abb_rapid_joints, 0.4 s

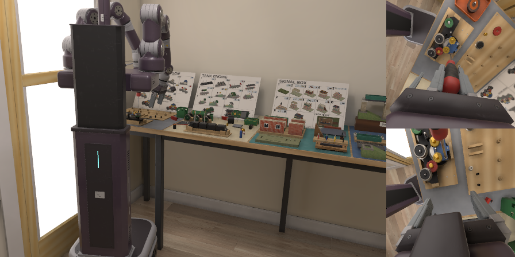R joints 4 -1 92 68 45 24 -120, 367 -147 113, 9 29 -95, 96 -28 0, 94. L joints -32 30 31 85 1 35 -52, 408 -36 197, -2 0 -100, 99 11 -2, 30. Torso joints 825. Base. Camera -1618 -545 507, 96 8 -26, 9 -100 3
T_ROB_R: MoveAbsJ [4.3,-1.5,91.5,68.1,45.2,24.4,-119.8], vmax, fine, tool0;
T_ROB_R: g_MoveTo 93.9;
T_ROB_L: MoveAbsJ [-32.5,30.3,30.7,84.9,0.9,35.0,-52.0], vmax, fine, tool0;
T_ROB_L: g_MoveTo 29.8;
Set_torso [824.5];
Set_base [0.0,0.0,0.0];

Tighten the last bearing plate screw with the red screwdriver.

T_ROB_R: MoveAbsJ [4.3,-1.4,91.4,68.1,45.2,24.5,-119.7], vmax, fine, tool0;
T_ROB_R: g_MoveTo 94.0;
T_ROB_L: MoveAbsJ [-32.7,30.0,31.1,85.4,0.0,33.9,-106.9], vmax, fine, tool0;
T_ROB_L: g_MoveTo 20.6;
